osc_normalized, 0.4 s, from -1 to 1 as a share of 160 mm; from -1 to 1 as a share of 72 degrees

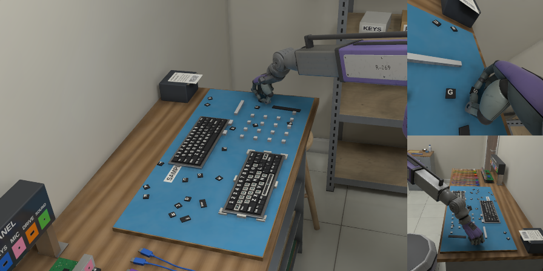R 448 -606 11, 0 0 -100, 52 -85 0, 0, tips 18 34 104, 19 59 103, 6 35 83, -8 31 75, -18 31 67. Base. Camera 570 942 872, 6 -84 -54, -100 -1 -8

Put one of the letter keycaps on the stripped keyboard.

[0.002, -0.004, 0.086, 0.000, 0.000, 0.000, 1.00, -0.001, 0.007, 0.000, 0.001, -0.011, -0.003, 0.001, -0.011, -0.036, 0.002, -0.008, -0.032, 0.003, -0.007, -0.034, 0.000, 0.000, 0.000]
